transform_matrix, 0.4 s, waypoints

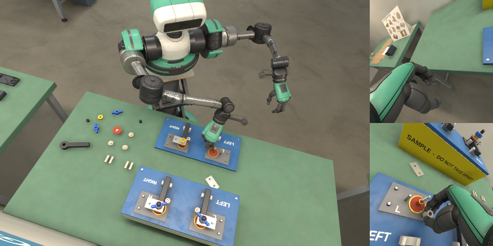R 548 54 60, -3 3 -100, 65 -76 -4, 9, tips 16 31 124, 24 54 126, 6 57 125, -10 43 56, -22 42 51. L 479 399 151, 1 -1 -100, -100 -10 -1, 36, tips 15 -21 125, 24 -72 125, 6 -72 125, -10 -40 66, -21 -39 59. Base. Camera 920 -288 990, -47 23 -85, 32 95 8
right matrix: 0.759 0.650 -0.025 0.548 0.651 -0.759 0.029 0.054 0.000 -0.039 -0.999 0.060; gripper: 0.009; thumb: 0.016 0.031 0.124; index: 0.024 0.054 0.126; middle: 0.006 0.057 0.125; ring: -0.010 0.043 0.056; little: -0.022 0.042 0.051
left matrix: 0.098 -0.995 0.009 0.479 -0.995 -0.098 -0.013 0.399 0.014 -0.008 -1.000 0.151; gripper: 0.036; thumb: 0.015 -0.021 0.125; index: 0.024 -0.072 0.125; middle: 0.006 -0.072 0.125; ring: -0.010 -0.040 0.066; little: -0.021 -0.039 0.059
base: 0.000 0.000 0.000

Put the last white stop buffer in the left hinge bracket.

right matrix: 0.760 0.650 -0.025 0.548 0.650 -0.759 0.029 0.054 0.000 -0.038 -0.999 0.052; gripper: 0.000; thumb: 0.017 0.041 0.121; index: 0.023 0.048 0.124; middle: 0.006 0.051 0.123; ring: -0.010 0.043 0.055; little: -0.021 0.041 0.051
left matrix: 0.097 -0.995 0.009 0.479 -0.995 -0.098 -0.013 0.399 0.014 -0.008 -1.000 0.151
